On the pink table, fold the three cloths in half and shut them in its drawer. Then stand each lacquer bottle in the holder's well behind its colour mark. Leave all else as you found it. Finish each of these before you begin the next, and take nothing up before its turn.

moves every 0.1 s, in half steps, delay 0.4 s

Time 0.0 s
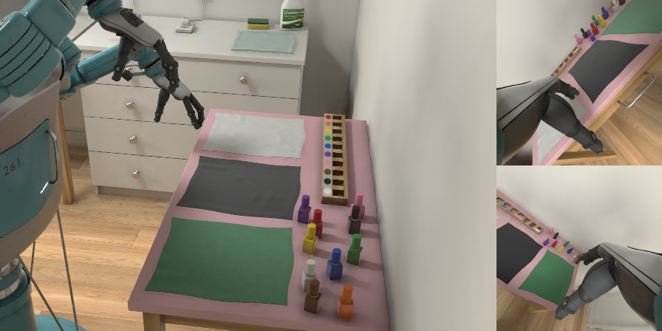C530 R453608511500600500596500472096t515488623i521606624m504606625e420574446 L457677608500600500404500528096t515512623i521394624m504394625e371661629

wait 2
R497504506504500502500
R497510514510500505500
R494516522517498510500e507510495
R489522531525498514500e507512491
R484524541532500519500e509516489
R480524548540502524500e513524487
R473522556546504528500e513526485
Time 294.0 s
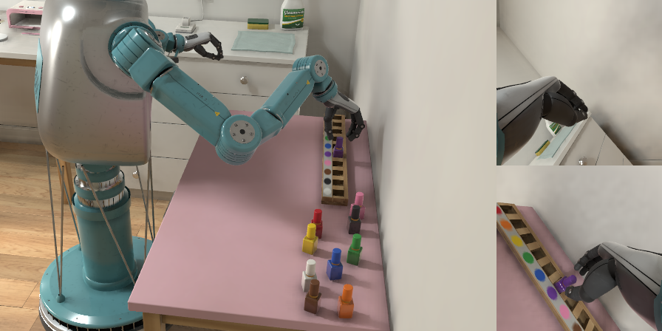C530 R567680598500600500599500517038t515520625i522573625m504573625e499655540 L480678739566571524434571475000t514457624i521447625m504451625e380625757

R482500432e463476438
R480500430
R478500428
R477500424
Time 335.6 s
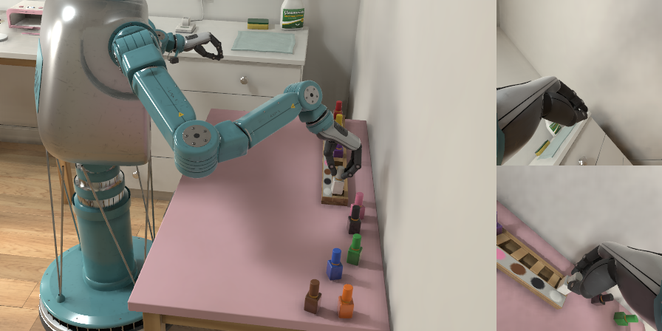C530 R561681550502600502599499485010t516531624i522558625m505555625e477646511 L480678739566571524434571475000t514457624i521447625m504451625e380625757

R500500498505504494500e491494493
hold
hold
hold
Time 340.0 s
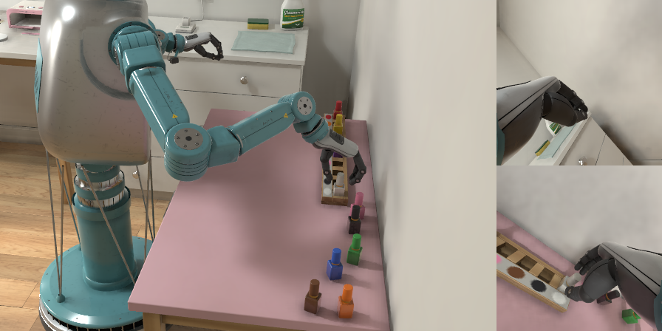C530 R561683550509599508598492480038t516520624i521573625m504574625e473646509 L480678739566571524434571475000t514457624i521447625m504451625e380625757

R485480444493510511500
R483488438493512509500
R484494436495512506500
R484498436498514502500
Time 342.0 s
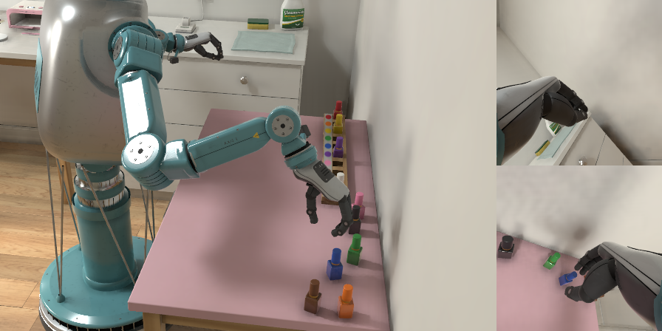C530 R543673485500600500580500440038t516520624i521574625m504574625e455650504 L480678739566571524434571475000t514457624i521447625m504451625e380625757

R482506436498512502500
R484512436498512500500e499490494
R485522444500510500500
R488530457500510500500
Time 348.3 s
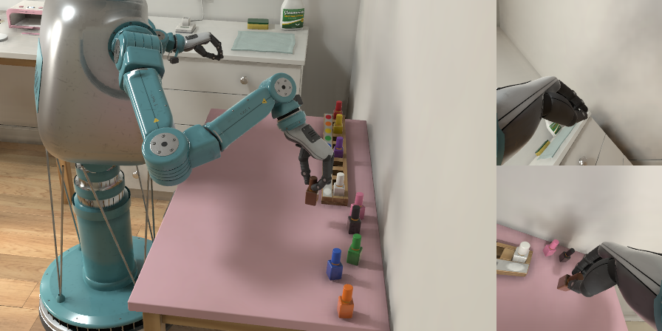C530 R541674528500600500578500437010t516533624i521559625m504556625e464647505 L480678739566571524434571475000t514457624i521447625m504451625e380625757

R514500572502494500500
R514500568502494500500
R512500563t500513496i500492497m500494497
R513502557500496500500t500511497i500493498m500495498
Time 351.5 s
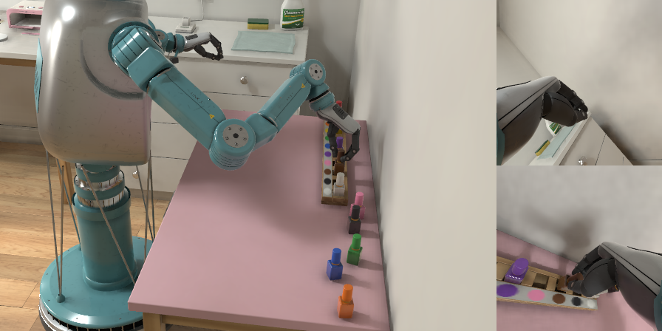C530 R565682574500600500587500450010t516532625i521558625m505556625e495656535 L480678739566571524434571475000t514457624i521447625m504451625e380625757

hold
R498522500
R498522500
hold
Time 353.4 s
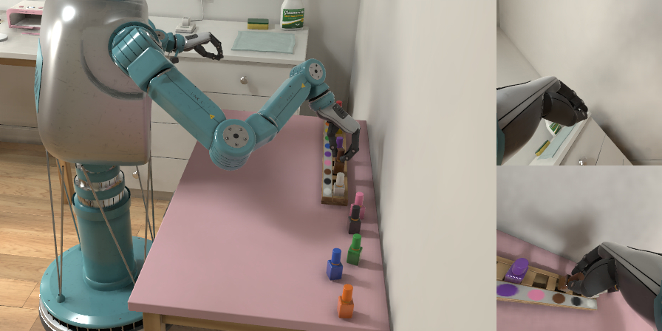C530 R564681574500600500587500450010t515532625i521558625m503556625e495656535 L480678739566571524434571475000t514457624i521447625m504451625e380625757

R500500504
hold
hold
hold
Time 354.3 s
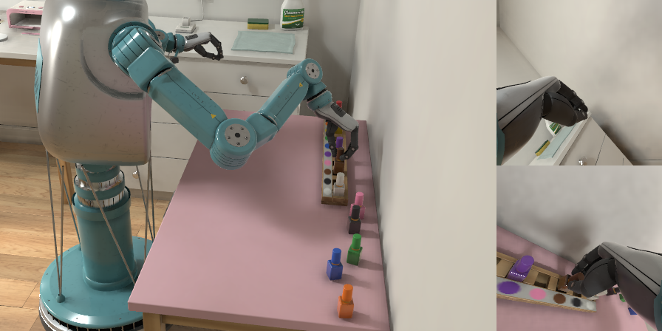C530 R564682575502600494588495453010t515532625i521558625m503556625e496656536 L480678739566571524434571475000t514457624i521447625m504451625e380625757

R500508500
R500508500
R500508500
R500510500
R500510500
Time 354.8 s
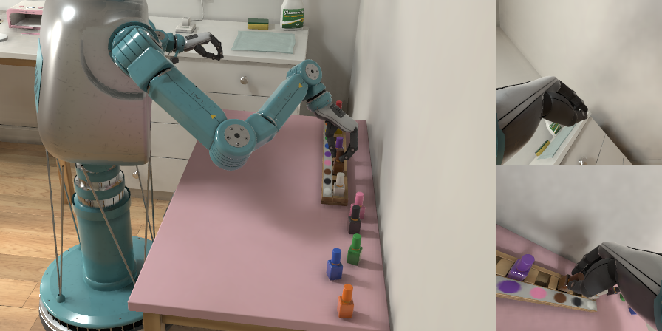C530 R564682575502600494588495453010t515532625i521558625m503556625e495656536 L480678739566571524434571475000t514457624i521447625m504451625e380625757

R500508500
R500506500498500500500
R500504500
R500502500
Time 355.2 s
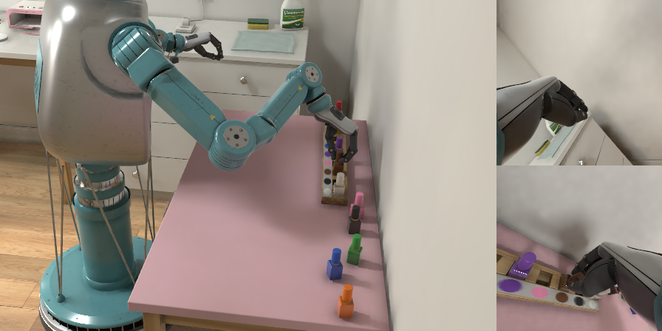C530 R564684575502600494588495453010t515532625i521558625m503556625e495657536 L480678739566571524434571475000t514457624i521447625m504451625e380625757

hold
hold
hold
Rt500508498i499495498m501496498
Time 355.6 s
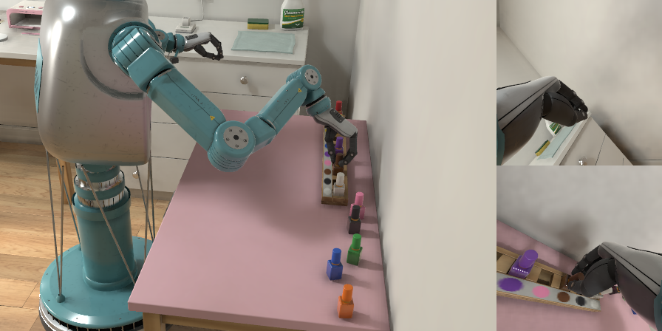C530 R564686575502600493588495453010t515532625i521558625m503556625e495657536 L480678739566571524434571475000t514457624i521447625m504451625e380625757

R500502500t500503499i500498499m500499499
Rt500499500i500501500m500501500
Rt500499500i500501500m500501500
R500502500t500498500i500502500m500502500
Rt500497500i500502500m500502500
Rt500495500i500506500m500508500
Rt500491500i500511500m500514500
Rt500491500i500511500m500514500
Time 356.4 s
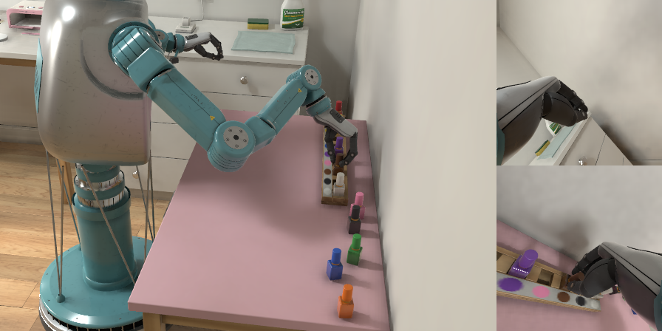C530 R564686575502600493588495453013t515531625i522560625m503557625e494657536 L480678739566571524434571475000t514457624i521447625m504451625e380625757

Rt500494500
Rm501503500
hold
hold
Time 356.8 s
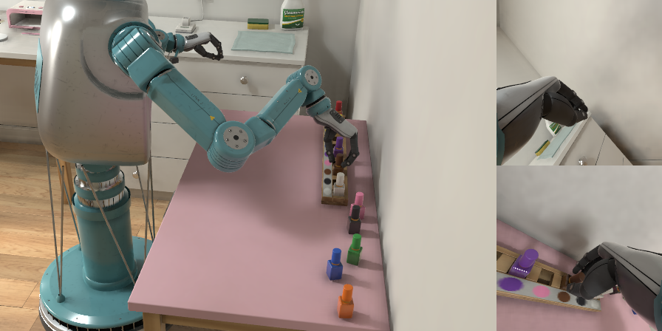C530 R564686575502600493588495453025t515525625i522566625m503565625e494657536 L480678739566571524434571475000t514457624i521447625m504451625e380625757

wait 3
R500498500
R500482500
R500464498
R501456494502504500500
R501458486504508502500
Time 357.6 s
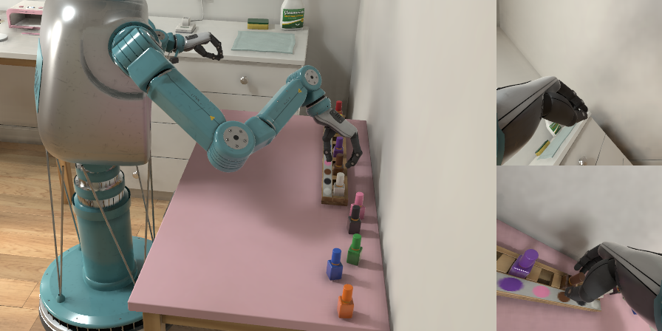C530 R564686575502600493588495453039t515520625i522573625m504574625e494657536 L480678739566571524434571475000t514457624i521447625m504451625e380625757

R501464464508512503500
R501470442508516503500
R502480430506520501500
R503490426504522500500e483482462
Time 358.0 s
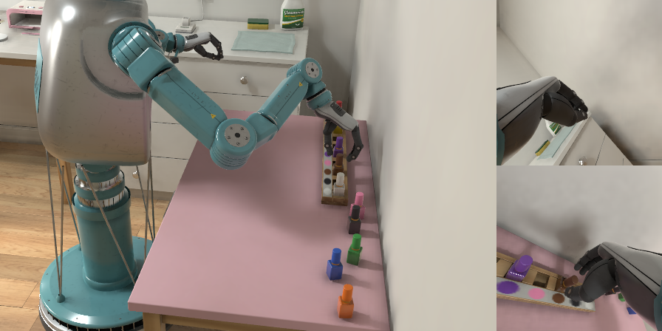C530 R564680574502600494588495452039t515520625i522573625m504574625e496656536 L480678739566571524434571475000t514457624i521447625m504451625e380625757

R503498424502522500500
R503500422500524500500
R503500420500526500500
R503500420500526500500
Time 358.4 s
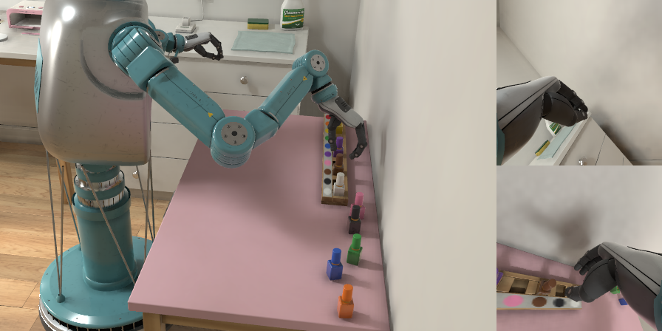C530 R564673564500600499582499442039t515520625i522573625m504574625e495652532 L480678738567571524434571475000t514457624i521447625m504451625e380625757

R501500420500524500500
R501500422500524500500
R503504424500522500500
R503508426498522500500
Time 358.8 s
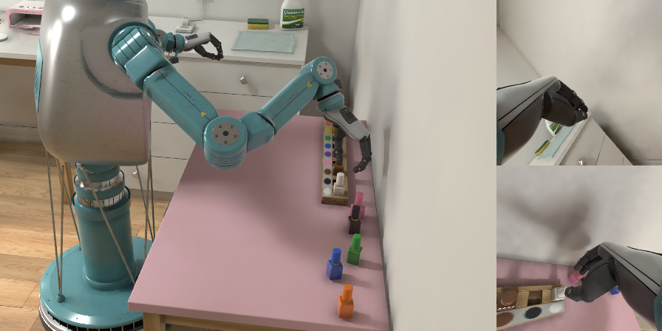C530 R565673547500600500570500429039t515520625i522573625m504574625e491649525 L480678739566571524434571475000t514457624i521447625m504451625e380625757

R502518430498520500500
R501530440498518500500e489494487
R501538462500514500500
R501542484500508500500
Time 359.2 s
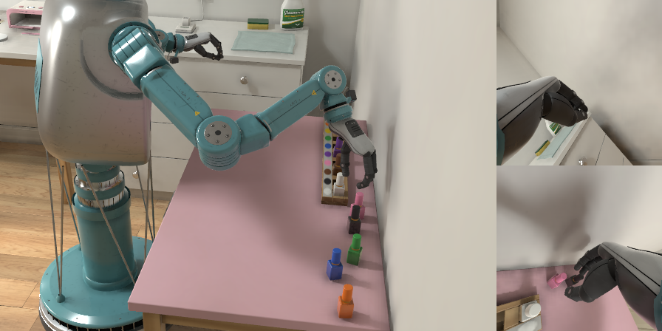C530 R566673531500600501557501418039t515520625i522573625m504574625e488647520 L480678739566571524434571475000t514457624i521447625m504451625e380625757

R500544498
R500542500
R500528500
hold
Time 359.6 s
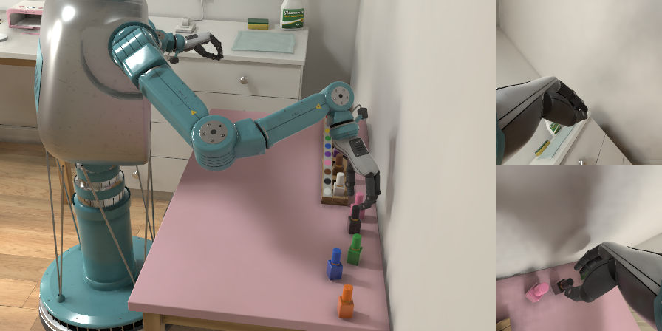C530 R566679518500600500545500411039t515520625i522573625m504574625e486646518 L480678738566571524434571475000t514457624i521447625m504451625e380625757

hold
hold
R498500504
R495500508
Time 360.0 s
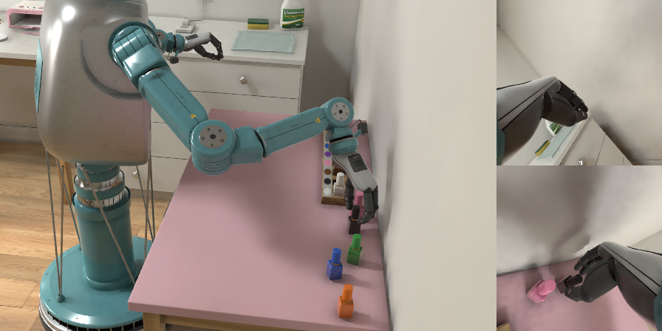C530 R566687518500600500544500410039t515520625i522573625m504574625e485649519 L480678738566571524434571475000t514457624i521447625m504451625e380625757

hold
hold
hold
Rt500507500i500495500m500495500
R498500500
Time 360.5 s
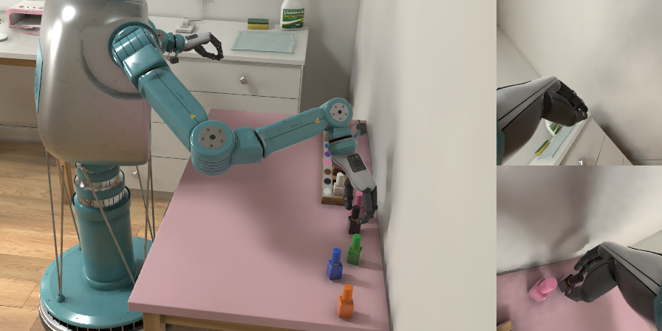C530 R565687519500600500544500410039t515520625i522573625m504574625e485649519 L480678739566571524434571475000t514457624i521447625m504451625e380625757

Rt500507500i500495500m500495500
Rt500506500i500495500m500495500
Rt500505500i500495500m500495500
Rt500505500i500495500m500495500
Rt500506500i500495500m500495500
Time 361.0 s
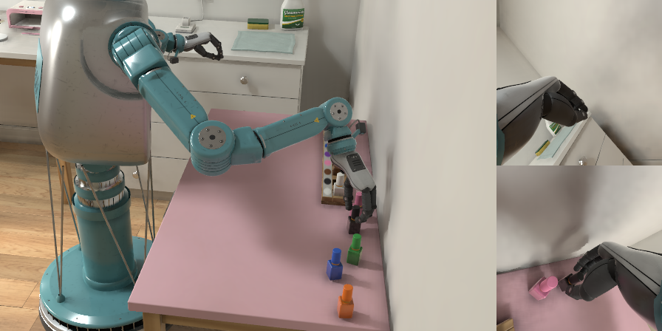C530 R565687519500600500544500410034t515523625i522571625m504571625e485649519 L480678739566571524434571475000t514457624i521447625m504451625e380625757

Rt500505500i500495500m500495500
Rt500506500i500497500m500495500
Rt500501500i499500500m500495500
Rt500503499i499497499m500499500
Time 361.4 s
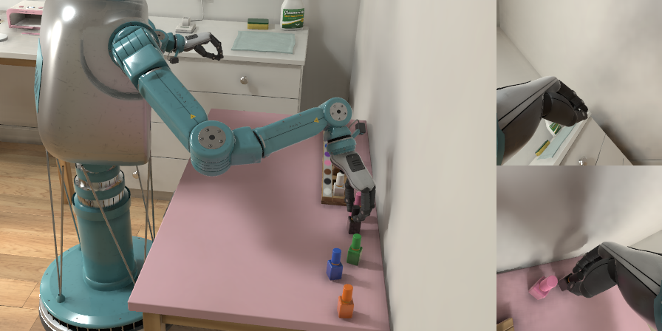C530 R565687519500600500544500410019t515531625i522564625m504564625e485649518 L480678739566571524434571475000t514457624i521447625m504451625e380625757

R500500500t500509497i499493498m500498499
Rt501515495i500490497m500497498
hold
hold
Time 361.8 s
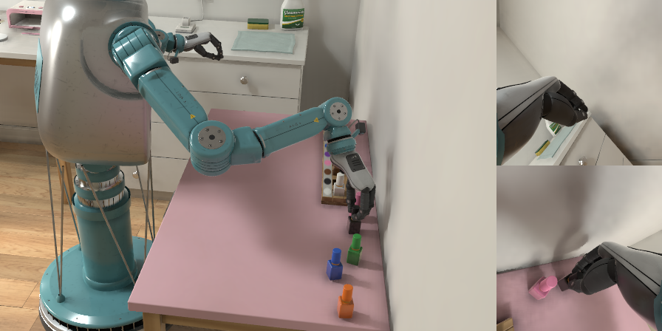C530 R565687519500600500544500410012t515533626i522562626m504559626e485649518 L480678739566571524434571475000t514457624i521447625m504451625e380625757

R500498500i499490497
R500484500m500496498
R500470500
R494468501500498500500t502514496
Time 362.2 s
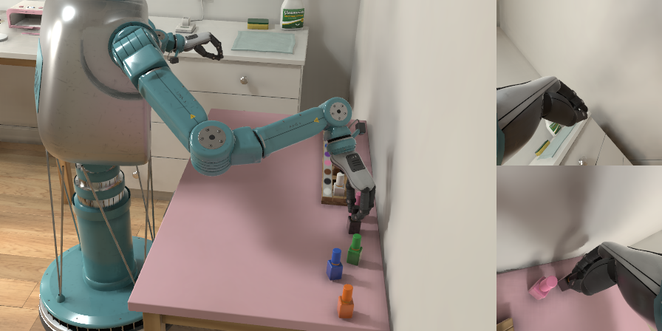C530 R565687519500600500544500410011t515535625i521561626m504559625e485649518 L480678739566571524434571475000t514457624i521447625m504451625e380625757

R487474507500494500500i499489496
R472478516500492500500t502514495
R457482526500492500500t502515495
R445484533500490500500
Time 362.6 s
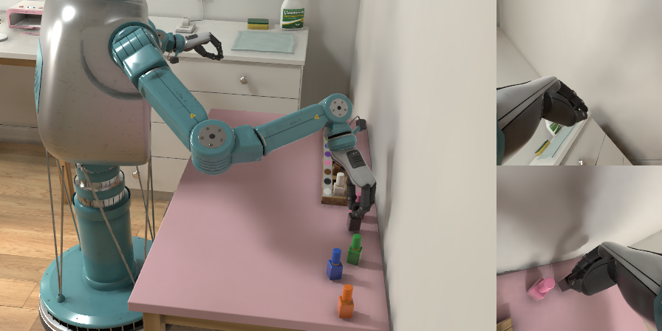C530 R565684519500600500544500410010t515535625i522561626m504559625e485648518 L480678739566571524434571475000t514457624i521447625m504451625e380625757

R440484539500490500500t502517494i499488496m501496498
R444486539500490502500e474478474
R455490536502488502500e480468476
R473492528502484502500e486462479
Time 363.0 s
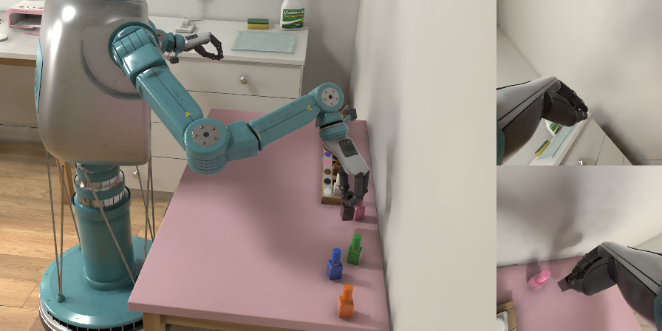C530 R560679522500600500549500413010t515535625i522561626m504559625e482646514 L480678739566571524434571475000t514457624i521447625m504451625e380625757

R486494521502480502500e489468483
R494496520500478500500e491474487
R496496518500476500500e489478489
R497494516500474500500
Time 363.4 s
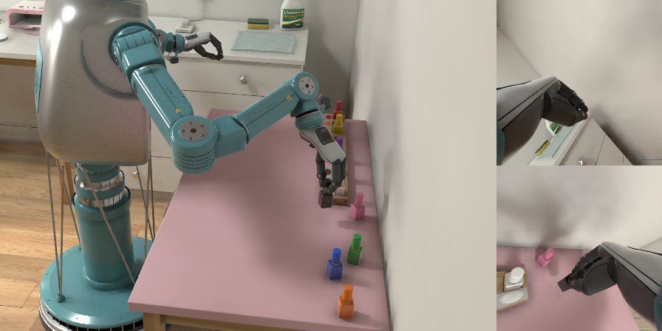C530 R549677529500600499555499416010t515535625i522561626m504559625e476641508 L480678739566571524434571475000t514457624i521447625m504451625e380625757

R497496516502474500500
R496498518502474500500
R499498516500474500500
R499496516500474500500e488514497
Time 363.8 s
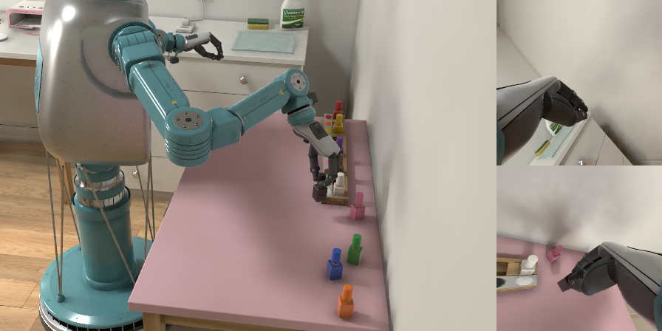C530 R546675534500600499568499427010t515535625i522561626m505559625e473635505 L480678739567571524434571475000t514457624i521447625m504451625e380625757

R501496514500474500500e486526499
R501498516500474500500e488520499
R501498516500472500500e490510499
R503500516500472500500
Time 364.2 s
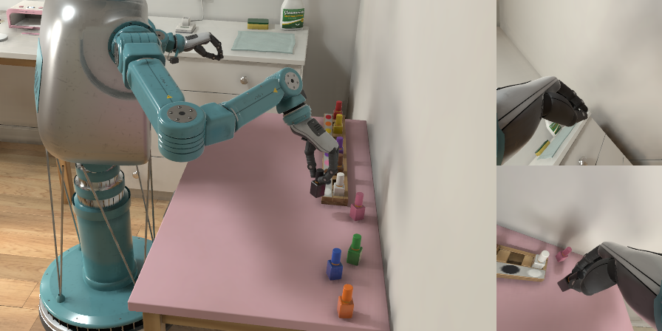C530 R545675537500600500580500439010t515535625i522561626m505559625e470632503 L480678739566571524434571475000t514457624i521447625m504451625e380625757

R505500516500474500500
R505500516502474500500
R505500514502472500500
R505500512500472500500
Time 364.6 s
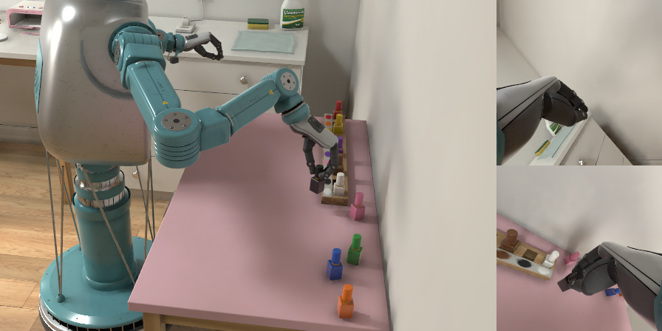C530 R546674541500600500591500459010t515535625i522561626m505559625e468635503 L480678738566571524434571475000t514457624i521447625m504451625e380625757

R503500514500474500500
R503500514500474500500
R505502514500474500500
R505502514500476500500
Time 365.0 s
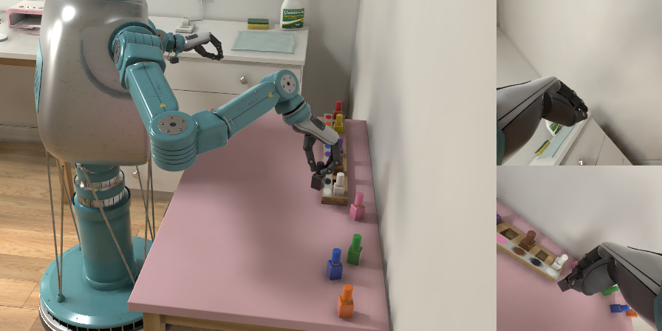C530 R546674545500600500598500478010t515535625i522561626m505559625e467637503 L480678739566571524434571475000t514457624i521447625m504451625e380625757

R505500516500476500500
R505500516500476500500
R506500519502476500500
R506500521502478500500
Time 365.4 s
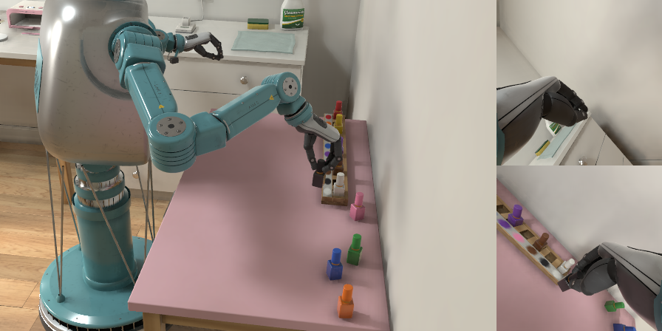C530 R547674547500600500600500497010t515535625i522561626m505559625e466638503 L480678739566571524434571475000t514457624i521447625m504451625e380625757

R508500523500480500500t503516495i499487496m500495498
R512502527500484500500
R518502528500490500500
R526504528500494498500
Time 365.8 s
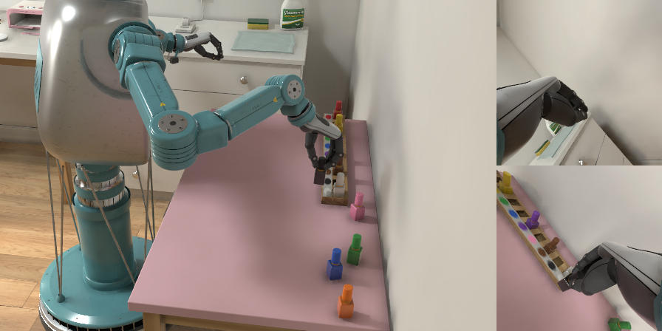C530 R548675551500600500599500515010t515535625i522561626m505559625e467636503 L480678739566571524434571475000t514457624i521447625m504451625e380625757

R535506533502496498500
R543510532502496500500
R546512520500496500500
R535516507
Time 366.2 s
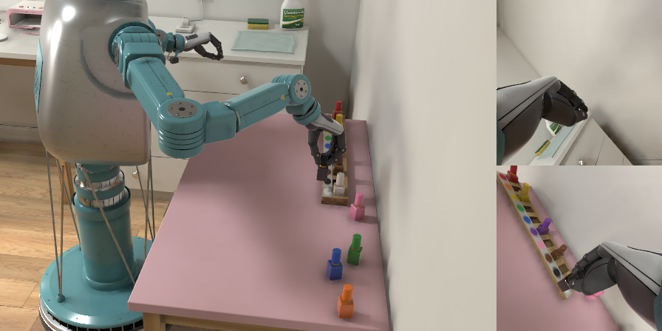C530 R551675557499600500596501527010t515535625i522561626m504558625e472629503 L480678739566571524434571475000t514457624i521447625m504451625e380625757

R522522502
R510520499
R504510500
hold
